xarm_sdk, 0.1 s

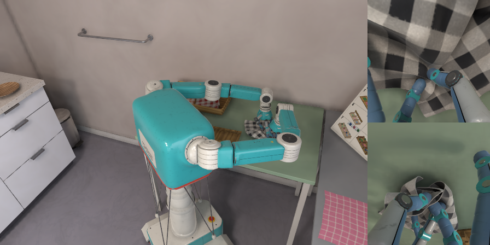R 549 -123 46, 6 25 -96, -84 53 9, 0, tips 0 -4 122, 76 0 122, 0 6 121, -75 0 122. L 573 -14 15, -1 -5 -100, -89 47 -1, 7, tips 0 6 124, 96 0 108, 0 -14 123, -96 0 108. Base. Camera -340 -948 1095, 31 72 -62, 88 -46 -9
right.set_servo_cartesian([549.2, -122.6, 45.7, 174.9, 14.4, -123.7])
right.set_gripper_position(0)
right.move_thumb(0.0, -3.9, 122.0)
right.move_index(75.6, 0.0, 121.8)
right.move_middle(0.0, 6.3, 120.6)
right.move_ring(-75.3, 0.0, 122.2)
left.set_servo_cartesian([572.7, -14.2, 15.3, -179.2, -2.7, -117.8])
left.set_gripper_position(49)
left.move_thumb(0.0, 6.2, 123.7)
left.move_index(96.4, 0.0, 108.3)
left.move_middle(0.0, -14.5, 123.0)
left.move_ring(-96.5, 0.0, 108.3)
base.move(0.0, 0.0, 0.0)

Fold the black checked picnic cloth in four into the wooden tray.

right.set_servo_cartesian([549.6, -122.8, 45.4, 174.9, 14.4, -123.7])
right.move_thumb(0.0, 12.2, 110.6)
right.move_index(75.0, 0.0, 121.4)
right.move_middle(0.0, -13.7, 106.6)
right.move_ring(-75.2, 0.0, 122.3)
left.set_servo_cartesian([572.7, -13.6, 11.9, -179.3, -2.7, -117.7])
left.set_gripper_position(0)
left.move_thumb(0.0, 1.2, 120.7)
left.move_index(95.7, 0.0, 108.5)
left.move_middle(0.0, -7.5, 120.0)
left.move_ring(-95.7, 0.0, 108.6)
base.move(-0.2, 0.0, 0.0)
